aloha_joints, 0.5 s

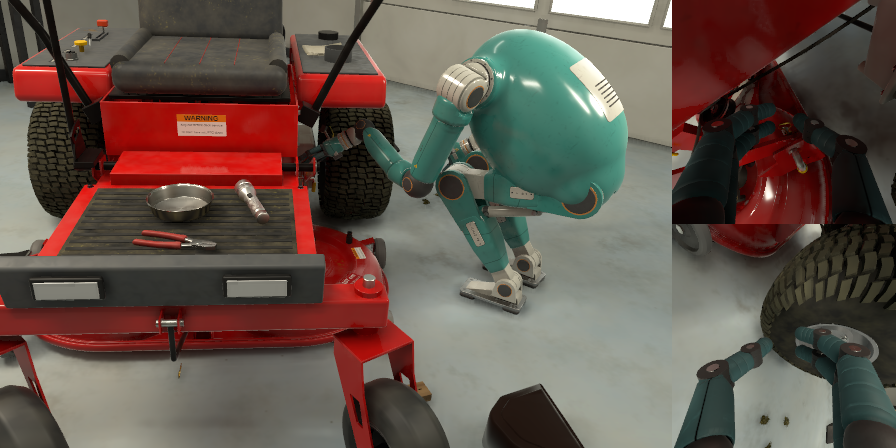R joints 14 40 -31 137 -24 -41 65, 400 -123 287, 74 36 -57, 64 -15 75, 25, tips 0 -22 145, 12 20 146, -12 20 146. L joints 62 8 -6 98 -44 -78 113, 689 231 331, 68 50 -54, 27 -85 -45, 18, tips 0 19 146, 12 -17 147, -12 -17 147. Torso joints 3. Base. Camera -445 1751 1086, 48 -74 -46, -82 -57 5
[1.081, 0.138, -0.113, 1.715, -0.760, -1.359, 1.967, 0.15, 0.000, 0.019, 0.146, 0.012, -0.017, 0.147, -0.012, -0.017, 0.147, 0.240, 0.691, -0.534, 2.384, -0.425, -0.708, 1.126, 0.19, 0.000, -0.022, 0.145, 0.012, 0.020, 0.146, -0.012, 0.020, 0.146, 0.003, 0.000, 0.000, 0.000]

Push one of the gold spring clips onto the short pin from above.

[1.076, 0.138, -0.113, 1.709, -0.762, -1.350, 1.975, 0.15, 0.000, 0.018, 0.146, 0.012, -0.017, 0.147, -0.012, -0.017, 0.147, 0.240, 0.691, -0.534, 2.384, -0.425, -0.708, 1.126, 0.20, 0.000, -0.021, 0.145, 0.012, 0.020, 0.146, -0.012, 0.020, 0.146, 0.003, 0.000, 0.000, 0.000]
